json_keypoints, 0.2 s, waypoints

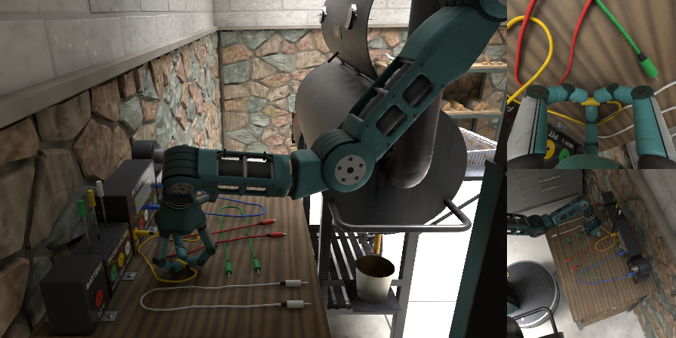R 576 -42 887, 0 0 -100, -30 96 0, 13, tips 0 -15 134, 11 7 135, -14 8 136. Base. Camera 493 626 1354, -8 -93 -37, -100 9 -2
{"arm": {"points": [576.3, -42.1, 1006.5, 581.0, -57.6, 886.5, 571.4, -26.4, 886.5], "thumb": [0.0, -14.6, 134.5], "index": [11.3, 6.5, 135.3], "middle": [-14.0, 8.1, 135.8]}, "base": [0.0, 0.0, 0.000]}

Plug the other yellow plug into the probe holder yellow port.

{"arm": {"points": [572.9, -45.8, 1016.4, 574.5, -55.8, 896.4, 571.2, -35.6, 896.4], "thumb": [0.0, -11.3, 132.5], "index": [5.7, 3.3, 129.9], "middle": [-4.6, 2.8, 130.1]}}
